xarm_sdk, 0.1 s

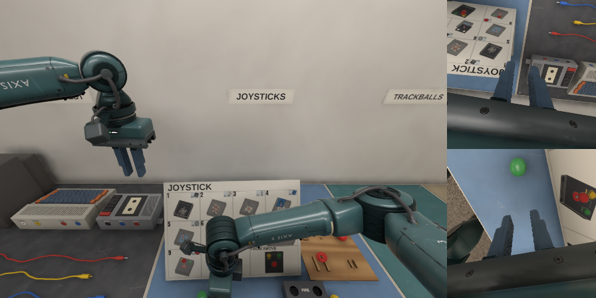R 322 3 99, -2 0 -100, 100 -9 -2, 25. L 442 203 380, 0 1 -100, 9 100 1, 21. Base. Camera 120 0 628, 86 0 -51, 0 -100 0
right.set_servo_cartesian([322.4, 3.4, 99.0, -178.7, 0.0, 85.0])
right.set_gripper_position(196)
left.set_servo_cartesian([442.2, 203.0, 379.8, 179.5, -0.1, 175.0])
left.set_gripper_position(159)
base.move(0.0, 0.0, 0.0)

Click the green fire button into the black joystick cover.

right.set_servo_cartesian([328.4, 44.3, 84.0, -179.2, -0.1, 67.0])
left.set_servo_cartesian([442.0, 202.7, 379.5, 179.6, -0.1, 175.0])
base.move(0.0, -0.1, 0.0)
